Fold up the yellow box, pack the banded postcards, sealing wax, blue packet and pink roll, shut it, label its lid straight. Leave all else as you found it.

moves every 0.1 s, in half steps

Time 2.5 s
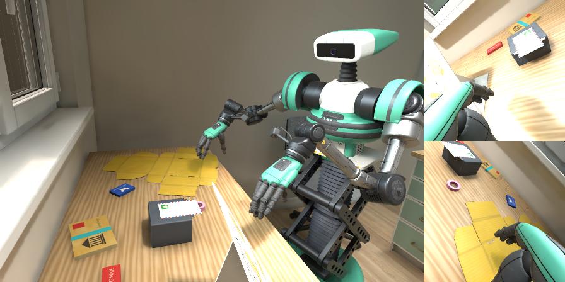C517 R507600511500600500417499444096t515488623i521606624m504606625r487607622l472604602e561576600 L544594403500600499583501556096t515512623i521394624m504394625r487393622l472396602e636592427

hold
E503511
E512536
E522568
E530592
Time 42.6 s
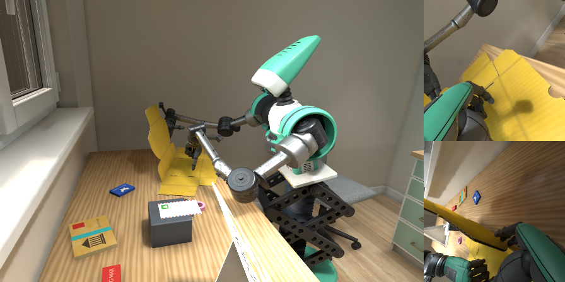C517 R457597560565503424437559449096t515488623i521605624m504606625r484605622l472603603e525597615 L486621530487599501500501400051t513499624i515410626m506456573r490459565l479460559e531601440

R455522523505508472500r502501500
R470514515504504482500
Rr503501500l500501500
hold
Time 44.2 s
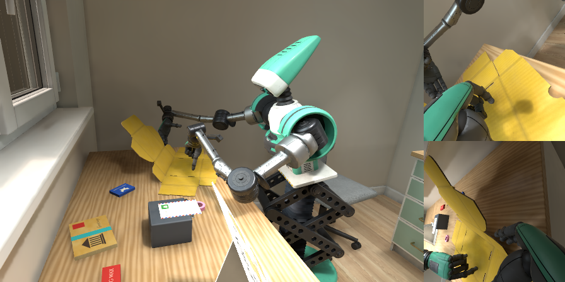C517 R453600581566514426434558453096t515488623i521606624m504606625r488607621l472605602e519587614 L486621530487599501500501400051t514499624i515410626m506456573r490459565l479460559e531600440

R504502517508490537500 Lt501496500
R507502513508488535500 Li500501500
R507500511508488535500e523500527
R507500509508490537500 Lt501497501
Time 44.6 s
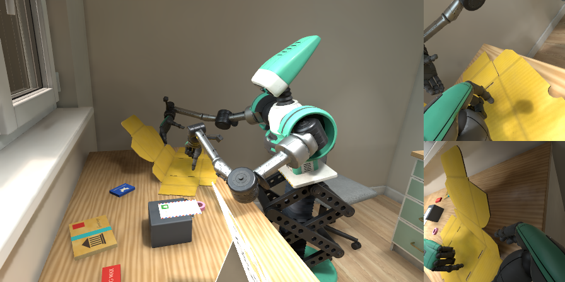C517 R455601584565535432425543450096t515488623i521606624m504606625r488607621l472604602e523588619 L486621530487599501500501400051t513499624i514409625m506456573r490459565l479460558e531601440

R507502509508490537500
R507502509506490537500 Lt502497501
R507500509506490537500
R507502507508490537500
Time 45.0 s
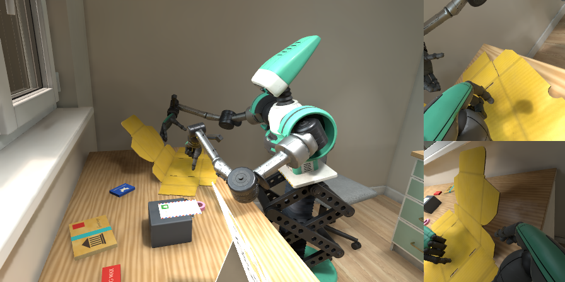C517 R456601585558552438420526446096t515488623i521606624m504606625r488607621l472604602e528589624 L486621531487599501500501400051t513499624i514410625m506456573r490459565l479460558e531600440

R509502507508490537500
R509502507508490535500 Li501500500l500500501
R509502507508488535500 Lm500500501
R509502509508488537500
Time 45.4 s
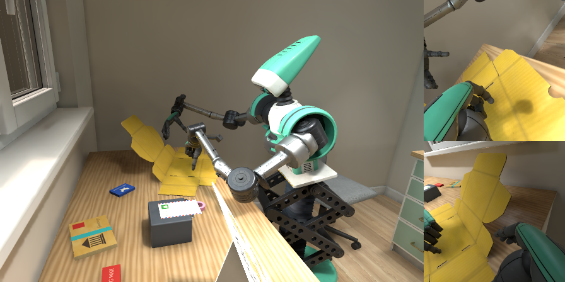C517 R459601587546570446419508442096t515488623i521606624m504606625r488607621l472604602e535590629 L486621531487599501500501400051t513499624i514410625m506456573r490459565l478460559e531600440

R509502507506490537500
R509502507506490537500
R509502507508490535500
R511504507508488535500
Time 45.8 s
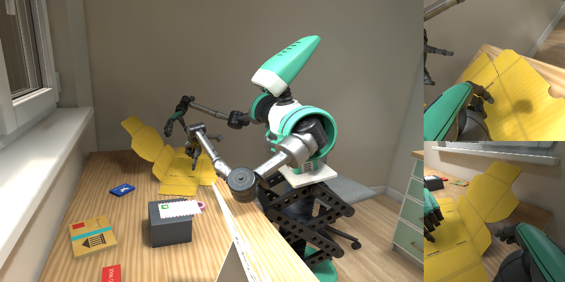C517 R461602589527584454425489435096t515488623i521606624m504606625r488607621l472604602e542591633 L486621531487599501500501400051t513499624i514410625m506456573r490459565l478460559e531600440

R511504507508488535500
R511504505508488537500e542496523 L498526496501500494500
R511504505506488537500 L502502498502494484500
R514506504508486535500 L510476503503488476500
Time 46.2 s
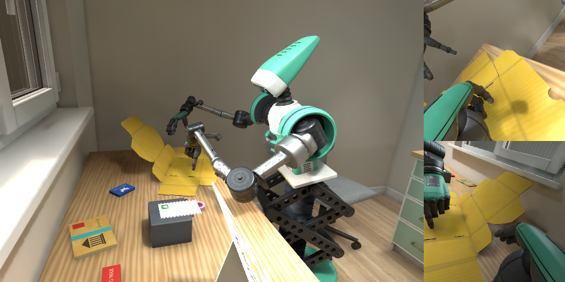C517 R463603591508591460436474428096t515488623i521606624m504606625r488607621l472604602e550591638 L486621530493600500502500400050t514497624i515409625m506456573r490459565l478460559e530600440

R516504502508486533500 L521468506504476480500
R520502500510484533500 L531472508505466493500t501500500m500500501r500500501
R523506495510480531500 L538488506506460499500t500501500
R521508488513476528500 L536494506506460501500
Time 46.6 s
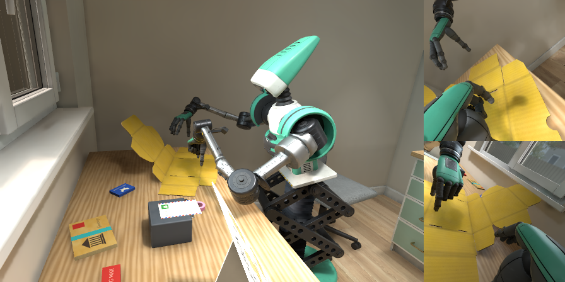C517 R466603591492594466450467420096t515488623i521606624m504606625r488607621l472604602e557593639 L492616532499600503522503403049t515497625i515410625m506456574r490459565l478460559e531601439

R522512480514472518500 L534498506506462501500
R526512471517470508500 L532498506506462503500
R526512463520468500500 L534498506506460503500
R525512457521468494500 L534496506506460503500
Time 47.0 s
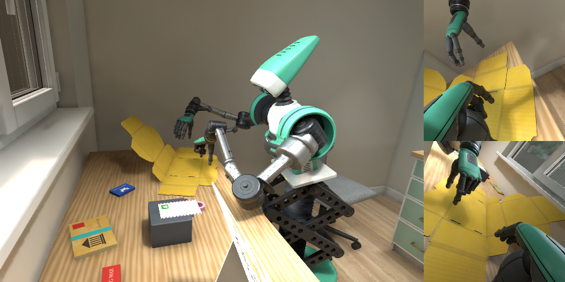C517 R470606585490596475471474408096t515488623i521606624m504606625r488607621l472604602e556592639 L498615533496600506548508412049t515497625i515410625m506456574r490459565l478460559e535605436

R522512446521468492500 L534496506506460501500
R520512432521470492500 L532496506504464500500
R510512411521476494500 L522498504502476500500
R502510394519484496500
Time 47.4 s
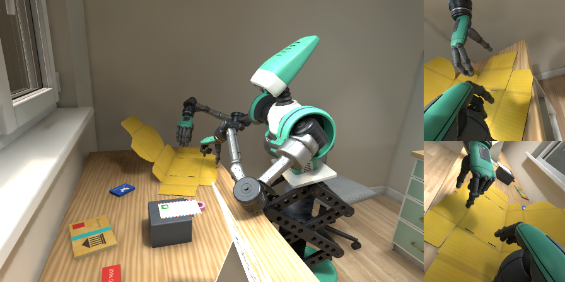C517 R474609570499600491491491401096t515488623i521606624m504606625r488607621l472604602e545592634 L504614534493599508568511427049t515497625i515410625m506456574r490459565l478460559e537608438

R495510383518488498500
R494508391516492500500
R496504429510496501500
R499502472
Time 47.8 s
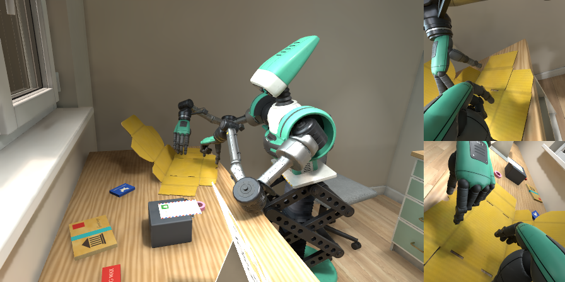C517 R473610552500600501496501400096t515488623i521606624m504606625r488607621l472604602e531596623 L504615534493599508568511427049t515497625i515410625m506456574r490459565l478460559e537608438

R500500498
hold
hold
hold
R502498500 L500502498
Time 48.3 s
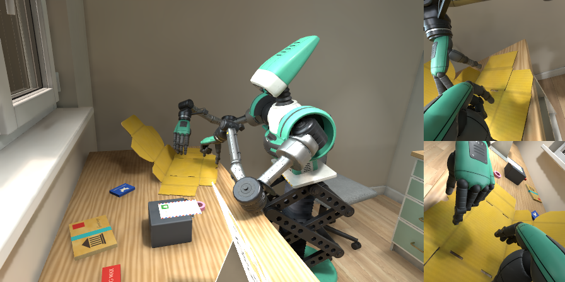C517 R473610552500600501496501400096t515488623i521606624m504606625r488607621l472604602e531596623 L504614534493599508568511427049t515497625i515410625m506456574r490459565l478460559e537608438

R504498500
L500502500
hold
hold
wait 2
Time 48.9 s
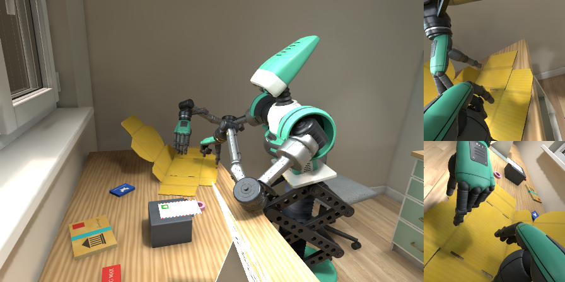C517 R474610552500600500496500400096t515488623i521606624m504606625r488607621l472604602e531596623 L504615534493599508568511427049t515497625i515410625m506456574r490459565l478460559e537608438

Ri498500500m500487500r500495501
Ri496500500m500461491r500473499l501485506
Ri495500500m501445468r501441478l505454502
Ri496500500m502455454r502442452l507438477
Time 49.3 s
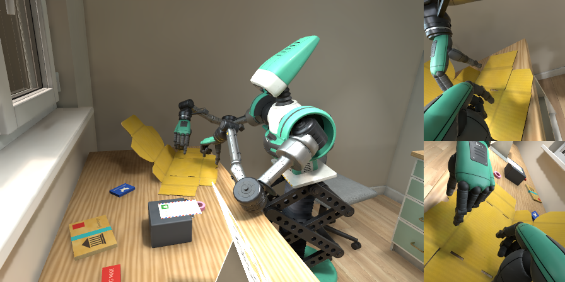C517 R474610552500600500496500400078t515488623i517605624m505555604r488558610l475570608e531596623 L504615534493599508568511427049t515497625i515410625m506456574r490459565l478460559e537608438

Rm502479461r502467450l505455454
Rr501493468
hold
Rl500501494
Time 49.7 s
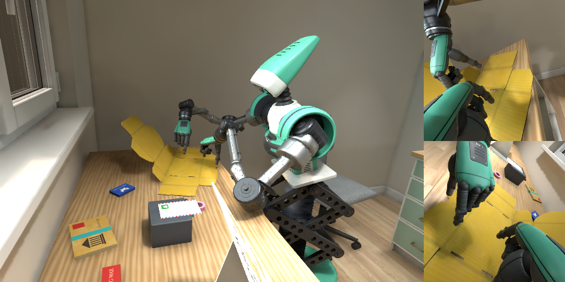C517 R474610552500600500496500400072t515488623i516605624m506544575r490540567l478538563e531596623 L504615534493599508568511427049t515497625i515410625m506456574r490459565l478460559e537608438

R502494500 L502496500
R502480500l500501497e503486494 L502482500500500502500e509490505
R502460500500500502500l501500498e507468489 L502462500e521474510
R502444500e510452487 L502444500e529458513
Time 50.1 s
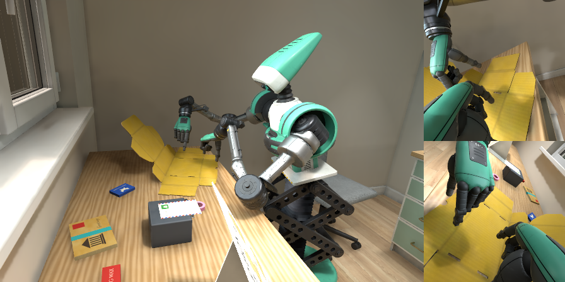C517 R474604552499600500496500400072t515488623i516605624m506544575r490540566l479539560e532593622 L504609534492599508567511427049t515497625i515410625m506456574r490459566l478460559e539606439

R504442500e508450485 L504442500e527456513
R502450500e506452485 L500448500e525458511
R498458500e508456487 L498458500e525458509
R498470500500500498500e512458487 L498468500e528462505
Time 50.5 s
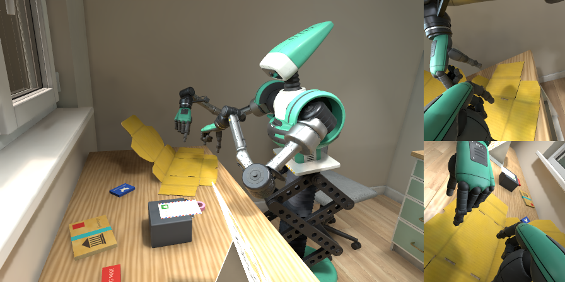C517 R474593552499600500496500400072t515488623i516605624m506544575r490540566l479539559e533583619 L504599534493599508567511427049t515497625i515410625m506456574r490459566l478460559e544597441

Re512470487 Le530472503
hold
R500504498 L500504498500500498500
L498502500
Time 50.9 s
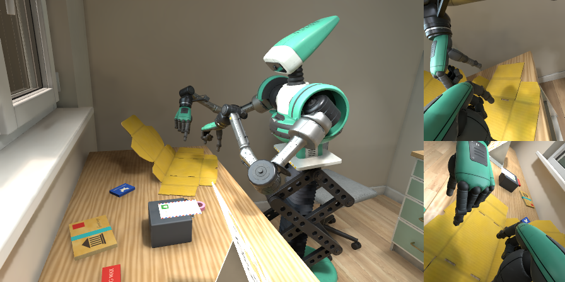C517 R474593552500600500496500400072t515488623i516605624m506544575r490540566l479539559e535580617 L504599534493599508567510427049t515497625i515410625m506456574r490459566l478460559e548593442

hold
hold
B498501495
B493502481
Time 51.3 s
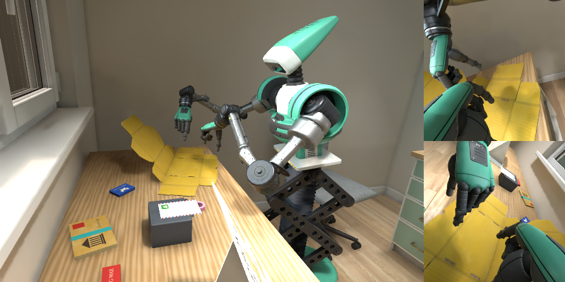C517 R474593553500600500495500400072t515488623i516605624m506544575r490540566l479539559e535580617 L504598535494599508567511426049t515497625i515410625m506456574r490459566l478460559e547593442

B486504463
B482505451
B483505452
B488503465
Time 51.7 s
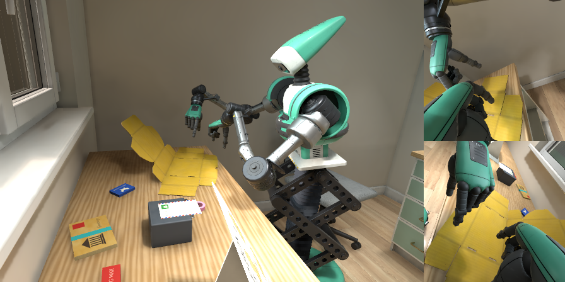C517 R485593566499600500483500401072t515488623i516605624m506544575r490540566l479539559e553580624 L513598545494599509558511419049t515497625i515410625m506456574r490459566l478460559e545593448

B494501484
hold
hold
hold
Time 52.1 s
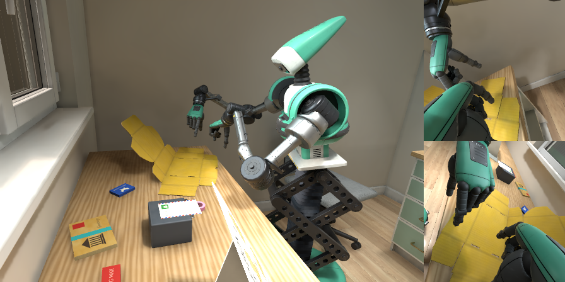C517 R487593569500600500481500402072t515488623i516605624m506544575r490540566l479539559e558580625 L515598547495599509556511418049t515497625i515410625m506456574r490459566l478460559e544593450

hold
hold
hold
hold
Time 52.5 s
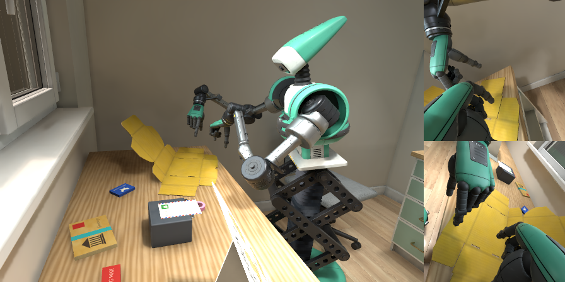C517 R488593569500600500481500402072t515488623i516605624m506544575r490540566l479539559e558580625 L515598548495599509556511418049t515497625i515410625m506456574r490459566l478460559e544593450

R487520468500496500500t500503501i500492502 L485500481500486500500t500499499i500503495
R476538435500492500500t500509502i500491502 L473498463500470500500t500495495i500509487
R469550415502490500500t500504501i500493502 L466500451500462500500t501490487i501511483
R467550415502490500500t500515503i500483502m500500497r500500498l500500498 L464502451498462500500t501489484i500503493
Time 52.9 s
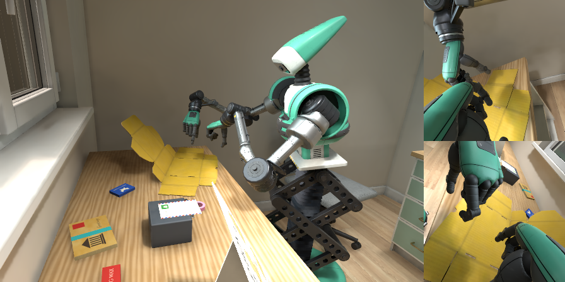C517 R483601557500600501486501401061t515494625i516596626m506544574r490540566l479539559e553582618 L510598540493599508571511430034t516488616i516421610m506456574r490459566l478460559e545594447

R467550417500490500500t500503500i500499500m499500500r500500499l500500501 L470510455498462500500t500497491i501502495
R467548419500490500500t500507501i500496500m500500499l500500499 L479522463498462502500t500497494
R469548419500490502500t500516501i500487500m500500498r500501498l500501498 L499554478498464502500t499498501i500504499m500500499
R469550421500490502500t500497499i500505499m500500501r500500501l500500501 L516586491500466500500t500499498i500501499m500501500
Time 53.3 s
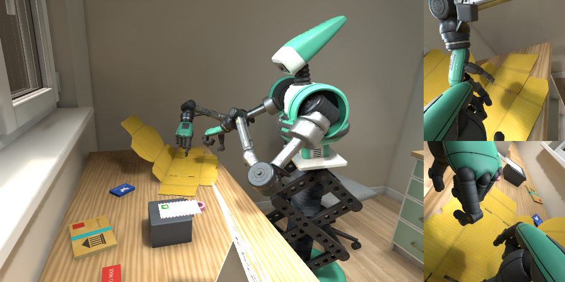C517 R476611540500600502493502400040t515508627i515583627m506544572r490540564l478540558e545584605 L507606534491599505586511451029t516484609i516423608m506456574r490459566l478460559e549596444

R478558443t500503500i500498500m500499500r500501500l501500500 L522604499500472500500t500497498i500503499
R487564466500496500500t500490498i500512498m500500502r500500502l500500501 L518602499500480500500t501493497i501506498m500500497r500500498l501500498
R496556486l500500501 L512578502498490500500t500500499i500499500m500499500r500500501l500501501e528516493
R498540496 L506548502m500500501
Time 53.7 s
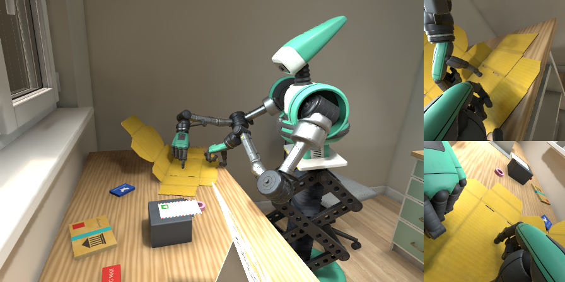C517 R473621534500600501496501400053t515499625i516592626m506544574r490540566l478539559e542585597 L510624534490599504592510462025t516481607i516425607m506456573r491460565l479461559e558602443

R502528502i499505499 L500522500m500500502l500500501
R502528502i499505500 L498510498500500500500
R500526500i499505500
Ri499507499
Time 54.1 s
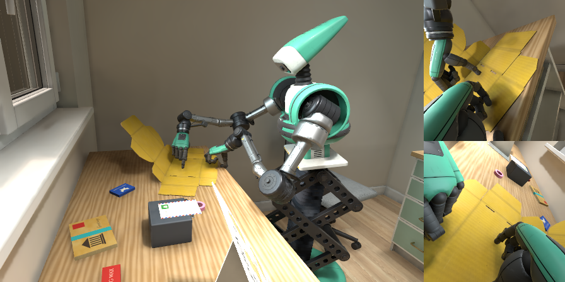C517 R473621534500600499496499400055t515498624i515592627m506544574r490540566l478539560e543586597 L510625534490599504592511462028t516483607i516423607m506456574r491459566l479461559e559602443

Rt500499500 L494502498
R500528500i499508498 L490502498t500501500
Ri499509498 L486502497
Ri499510498 L478502497
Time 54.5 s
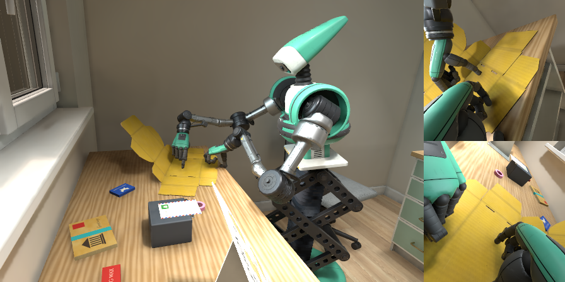C517 R473621534499600499497499400058t515497624i515596625m506544574r490540566l478539560e543586597 L509625534490599504592510462029t516483607i516423607m506456574r491459566l479461559e558602443

Ri499511498 L474502497
Ri501503499 L476502499
Rt500504501i500495501r500500499l501500499 L484502501t499501500
Rt500509501i501488502m500500498r500500497l501500498 L486504500
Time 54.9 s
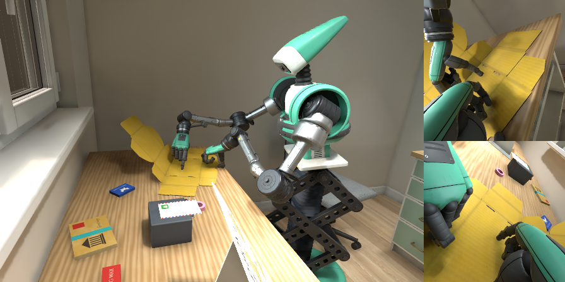C517 R473621533499600501496501400061t515496624i514601624m506544574r490540566l479539559e543586597 L506625533491599504592510462031t517485607i516423607m506456574r491459566l479461559e557602443

Rt500512502i501485503m500500497l501500497 L488504500t499499500
Rm500500497r500500497 Lt499498499
Ri501486502m500500497r500500497l501500497 Lt499497499
Rt501515501i502483502m500500497r500500497 Lt498497499
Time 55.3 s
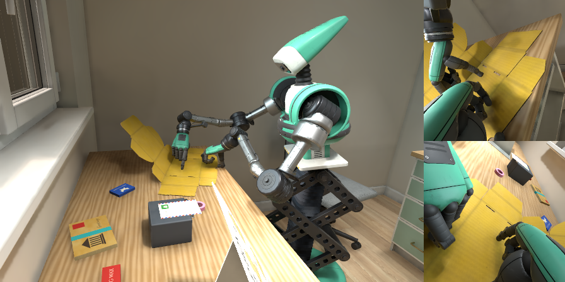C517 R473621533499600500496500400061t514496625i514600624m506544570r490540562l479539556e543586597 L506625533491599504592510462031t517486607i516423607m506456574r491459566l479461559e557602443

Rt501519501i502480502m500500497r500500497l500500498 L490502500t498496499
Rt501518501m500500497r500500497l500500498 L492500500502498502500
Rt501514501i501484502m500500497l500500498 L492494498506498514500t498496499
Rt501509501i501488502m500500497r500501497l500501498 L494488498511500526500t498496498
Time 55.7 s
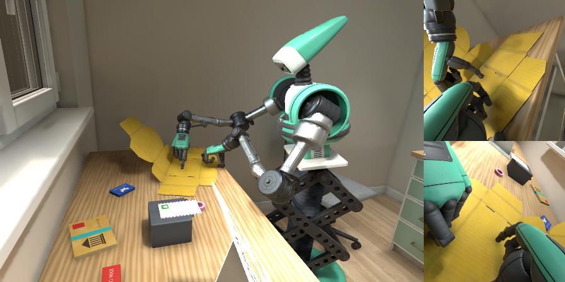C517 R473621533499600500496500400055t514500625i514596625m506544566r490540559l479540553e543586597 L506625534485599506591516463030t517485608i516423607m506456574r491459566l479461559e558602442

Rt501506501i501491502m500500497 L496482498511500532500
Rt501504500i501493501m500501498r500502499l500501499 L496480498513500532500t498495498
Rt501502500i501495501m500500501r500502501l500501501 L494476498513500530500
Rt501503500m500500502r500501502 L492472498511500526500t498496498e511494478
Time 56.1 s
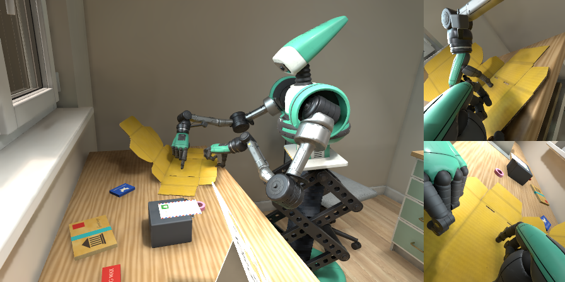C517 R473621533499600500496500400055t514500625i514596625m506544565r490542558l478541553e543586597 L506620533465593514586538465029t517484607i516423607m506456574r491459566l479461559e564603437

Rt501502501i501496501m500500503l500500502 L486468499507500518500e498492488
Rt501501501m500500503r500499502l501499502 L480464499
Rt501500500i501497500m500500503r500499503l501499502 L472464501500500500500t497496497
Rm500500503l500499502 L464464501498500494500
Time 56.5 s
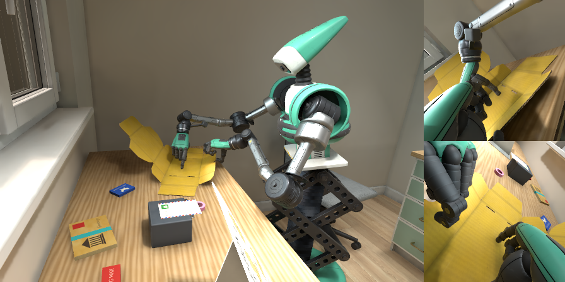C517 R473621533499600500496500400055t513500625i513596625m506544569r491541561l479540555e543586597 L504614534461591516584542466027t516482606i516423607m506456574r491459566l479461559e563602436

Rt502503500i502494501m500500501 L456468502496500490500
Rt502502500i502496501 L456472502494500488500
Rt502501500 L452478502494500486500t498500499
Ri502497501m500500501 L456482502494500486500
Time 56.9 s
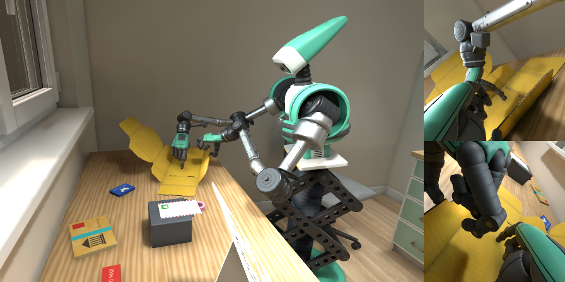C517 R473621533499600500496500400055t513500624i514596625m506544569r490541562l478540556e543586597 L497609534469594512587534465026t515481606i516423607m506456574r491459566l479461559e556599440

Rt502500500r500500501 L486482500494500486500t499501500
Ri501498501m500500502l501500501 L520486499496502488500t499502500
Rr500500502 L542500498500502496500
Rt501499501l501500501 L550520498502500504500t501502500e525510481
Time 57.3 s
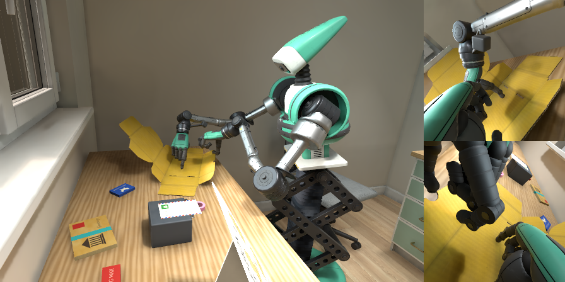C517 R473621533499600500496500400055t514500624i514596625m506544571r491541563l479540557e543586597 L501608534474596511589528464027t514482606i516423607m506456574r491459566l479461559e554599442

Rm500500501l500500501 L552532498504500510500t502502501
Rt501499500 L548532498504500510500
Rl500500501 L532520499
Rt501501500i501497501 L510508500500500502500
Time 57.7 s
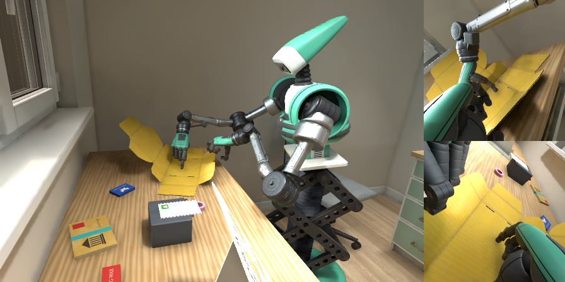C517 R473621533499600500496500400055t514500624i514596625m506544572r491541564l479540558e543586597 L510612533468594513587534465029t516484607i516423607m506456574r491459566l479461559e561601438

hold
Rt501500500i501498500l500500499
hold
Rt501499500
L496502502
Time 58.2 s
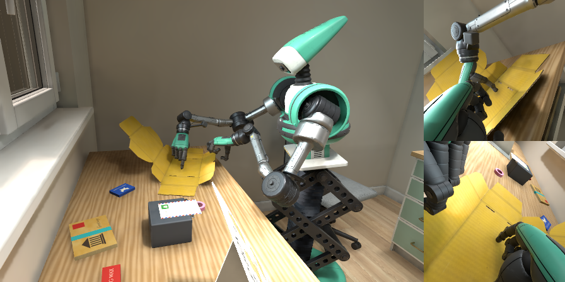C517 R473621533499600500496500400056t514500624i514596625m506544572r491541564l479539557e543586597 L510612533468594513587534464029t516484607i516423607m506456574r491459566l479461559e561602438

Ri501499501l500500501 L492502502
hold
Rm500500501r500499501
hold
hold
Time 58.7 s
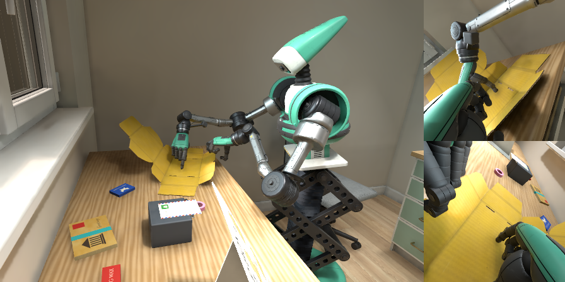C517 R473621533499600500496500400055t514500624i514596625m506544573r491540565l478539558e543586597 L509612533468594513587534464029t516484607i516423607m506456574r491459566l479461559e561601438

R503502522 L490532502502500504500
R503480540 L478560505502498506500
R504476566500500500500 L464558507502498504500
R507482584498498500500t501498500m500500501r499500501l500500501 L460530507e490496504
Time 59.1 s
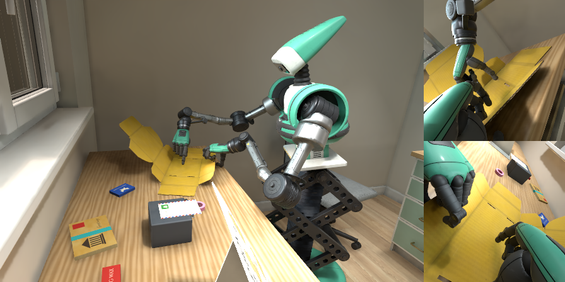C517 R474618542500600501496501400056t514499624i515596626m506544573r490540565l478539558e544585601 L503621535465593514586537466029t516484607i516423607m506456574r491459566l479461559e563603438

R507500594 L470510505
R505508584498498500500r500500501
R504524552
R503536520 L500498498
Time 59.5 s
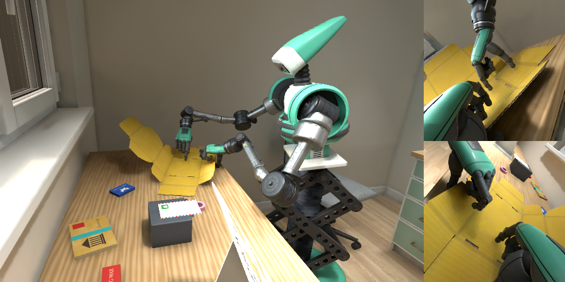C517 R475620556500600500497500400057t515497624i515595626m506544574r490540566l478539559e549585609 L501622535465593514586537466029t516484607i516423607m506456574r491459566l479461559e561602438

R500528502 L490490498
Ri500501500 L478480501
Rt500501500 L472472503498500496500
R500520502t500502500 L472468501498500492500
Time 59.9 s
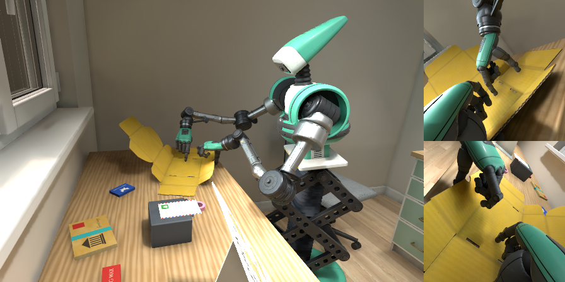C517 R475621556499600499498499400058t516497624i515595626m506544574r490540566l478539559e549586609 L497618535467593513587536465029t516484607i516423607m506456574r491459566l479461559e558601439

L464466501496500490500
Rt499502500i500501499 L456468502496500488500
L446472502496500488500
Ri501501499 L440480502496500490500t499498498
